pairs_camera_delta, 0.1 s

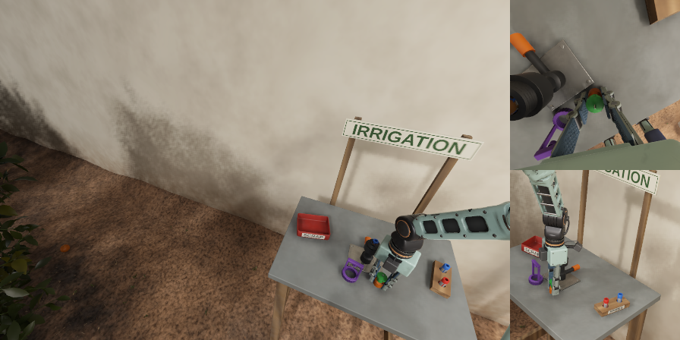R 421 372 751, 1 80 60, 71 42 -57, 28. Base. Camera 1555, 0 -80 -61

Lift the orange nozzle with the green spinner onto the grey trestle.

position x=+0 y=+1 z=+1 grip=+15
